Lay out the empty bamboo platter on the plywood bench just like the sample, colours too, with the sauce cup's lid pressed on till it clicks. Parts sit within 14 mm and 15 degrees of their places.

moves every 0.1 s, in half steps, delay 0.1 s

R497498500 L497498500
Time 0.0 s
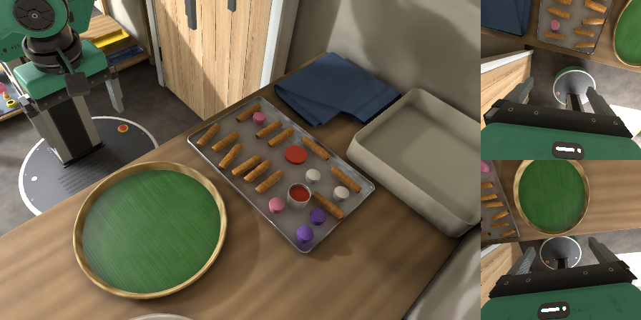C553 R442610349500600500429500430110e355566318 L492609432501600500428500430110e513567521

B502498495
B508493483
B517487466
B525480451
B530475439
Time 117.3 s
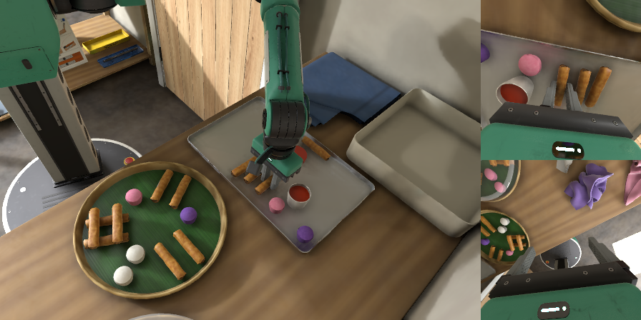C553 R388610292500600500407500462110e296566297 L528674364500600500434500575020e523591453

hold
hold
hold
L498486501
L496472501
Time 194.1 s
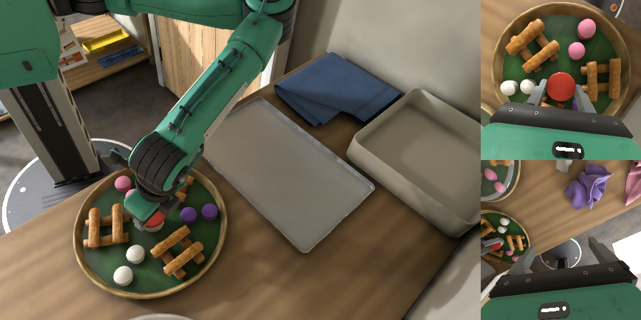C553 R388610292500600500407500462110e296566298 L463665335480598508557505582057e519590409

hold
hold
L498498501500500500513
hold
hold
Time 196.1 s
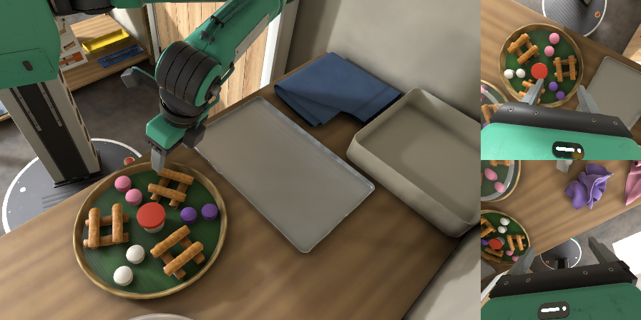C553 R388610292500600500407500462110e296567298 L476634352480598508557505582070e523581431

hold
hold
hold
hold
hold
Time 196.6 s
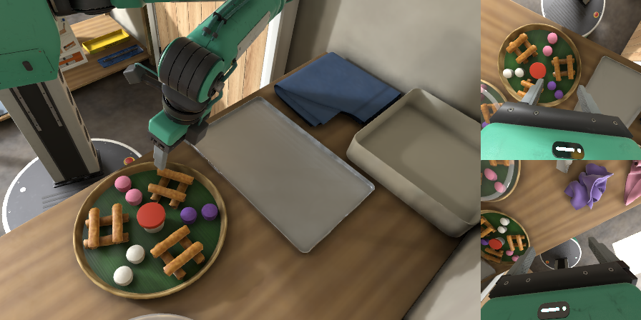C553 R388610292500600500407500462110e296567298 L476633352480598508557505582070e523581433

hold
hold
hold
hold
hold
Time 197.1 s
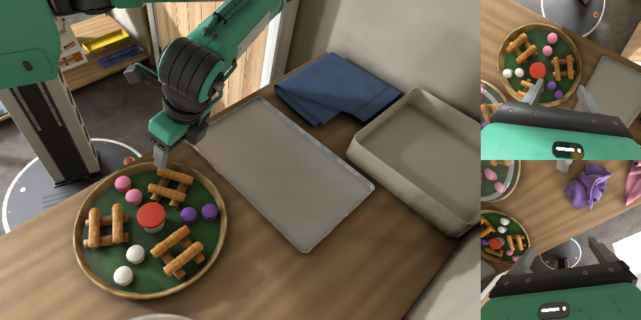C553 R388610292500600500407500462110e296567298 L476633352480598508557505582070e523581433

done
